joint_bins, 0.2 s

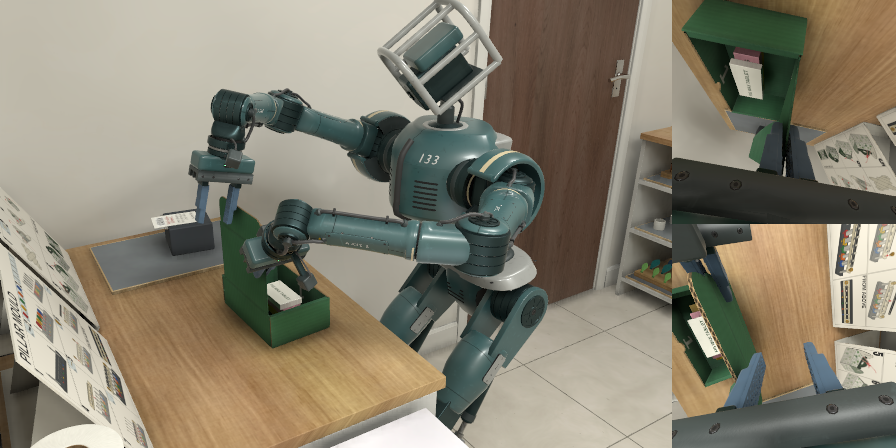R joints 114 1 -94 49 -80 93 -43, 588 0 253, 26 0 -97, 97 2 26, 46. L joints 96 40 -89 82 128 -66 -54, 534 82 159, 0 -70 -72, 100 0 0, 6. Torso joints 260. Base. Camera 961 1083 709, -47 -79 -39, -86 51 -1

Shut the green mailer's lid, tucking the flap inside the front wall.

133 138 131 156 131 130 146 108 128 128 128 127 128 128 127 7 128 128 128 128
